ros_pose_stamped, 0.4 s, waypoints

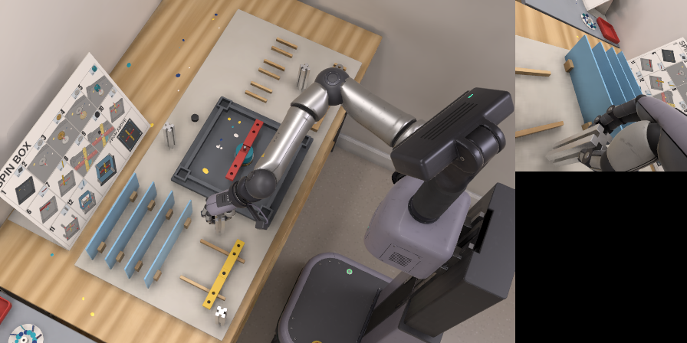R 466 102 121, 0 0 -100, 86 51 0, 18, tips 12 22 105, 20 53 106, 6 53 105, -9 36 47. Base. Camera 227 587 1608, 13 -40 -91, -90 -43 6
pose: {position: {x: 0.4662, y: 0.1020, z: 0.1212}, orientation: {x: -0.493, y: -0.870, z: 0.001, w: 0.002}}
gripper: {position: 0.0179}
thumb: {thumb_x: 0.0124, thumb_y: 0.0223, thumb_z: 0.1045}
index: {index_x: 0.0195, index_y: 0.0525, index_z: 0.1058}
middle: {middle_x: 0.0059, middle_y: 0.0530, middle_z: 0.1051}
ring: {ring_x: -0.0086, ring_y: 0.0356, ring_z: 0.0474}
base: {forward: 0.0000, left: 0.0000, turn_left: 0.000}

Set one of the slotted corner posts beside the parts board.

pose: {position: {x: 0.4680, y: 0.1006, z: 0.1157}, orientation: {x: -0.494, y: -0.869, z: 0.000, w: 0.000}}
gripper: {position: 0.0030}
thumb: {thumb_x: 0.0154, thumb_y: 0.0460, thumb_z: 0.0965}
index: {index_x: 0.0177, index_y: 0.0397, index_z: 0.1014}
middle: {middle_x: 0.0050, middle_y: 0.0423, middle_z: 0.1006}
ring: {ring_x: -0.0085, ring_y: 0.0352, ring_z: 0.0476}
base: {forward: 0.0001, left: -0.0002, turn_left: 0.000}
